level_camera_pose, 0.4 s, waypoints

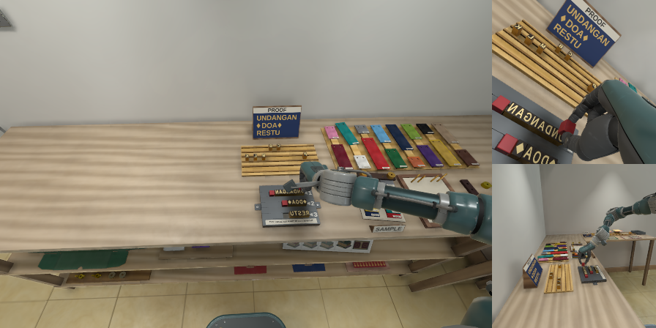R 186 586 379, 0 99 10, -3 -10 99, 4, tips 15 34 124, 16 62 125, 6 44 65, -9 41 58, -21 41 53. Base. Camera 652, 0 78 62, 100 0 0
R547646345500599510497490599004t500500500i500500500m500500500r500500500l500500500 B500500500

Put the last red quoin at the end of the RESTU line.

R534647326499599516498484599000t501511497i502489497m500502498r499503498l500500499
